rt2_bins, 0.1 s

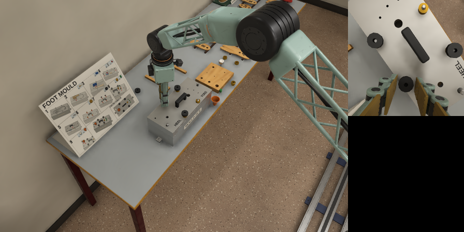R 1006 -169 152, 0 0 -100, -73 68 0, 39. Base. Camera 428 548 1187, 36 -50 -79, -81 -59 1

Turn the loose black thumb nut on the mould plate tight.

0 128 128 127 128 128 160 198 128 128 128
